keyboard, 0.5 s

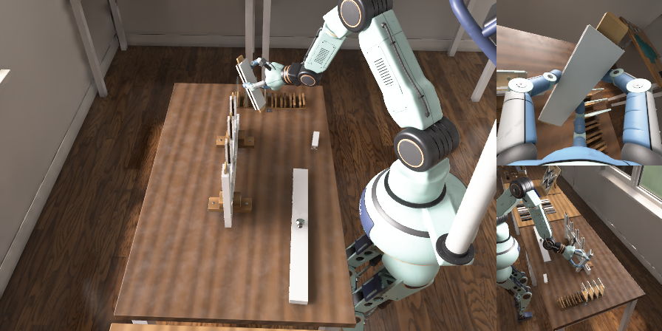R 13 891 1278, -76 45 47, 52 -2 85, 65, tips 0 -37 147, 36 23 147, -35 22 147. Base. Camera 1097, 0 72 69, 100 0 0

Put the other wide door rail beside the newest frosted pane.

> a45 r17 s15 i3 q21 j21 x14
